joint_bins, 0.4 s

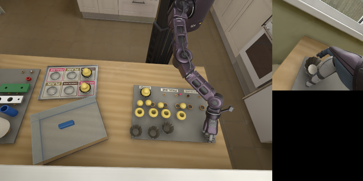R joints 73 33 -76 44 -134 51 -108, 713 -317 44, 22 17 -96, 72 -69 5, 78, tips 13 -7 104, 20 82 106, 5 86 105, -8 34 55, -18 33 50. Torso joints 647. Base. Camera 628 -788 770, -39 29 -87, 48 87 7

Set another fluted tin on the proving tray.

126 126 128 124 128 125 128 246 128 129 128 128 128 128 128 127 128 128 128 128 128 128 128 128 128 128 128
